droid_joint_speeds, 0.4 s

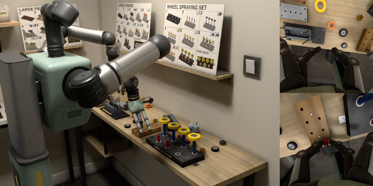R joints 109 -1 -115 105 -66 6 -61, 448 38 60, 12 -5 -99, -26 -96 2, 15, tips 0 -17 145, 23 103 129, 0 16 146, -23 103 129. L joints 130 52 -126 118 -73 12 -119, 500 294 172, 13 1 -99, 0 -100 -1, 28, tips 0 23 145, 23 -102 130, 0 -22 147, -23 -102 129. Torso joints 681. Base. Camera -371 -1229 718, 52 80 -31, 83 -56 -5

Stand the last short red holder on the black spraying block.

[0.00, 0.00, 0.00, 0.00, 0.00, 0.00, 0.00, 1.00, 0.000, 0.002, -0.002, 0.000, 0.000, 0.000, 0.000, -0.004, -0.002, 0.000, 0.000, 0.000, 0.00, 0.00, 0.00, 0.00, 0.00, 0.00, 0.00, 0.78, 0.000, 0.000, 0.000, 0.000, 0.000, 0.000, 0.000, 0.000, 0.000, 0.000, 0.000, 0.000, 0.000, 0.000, 0.000, 0.000]
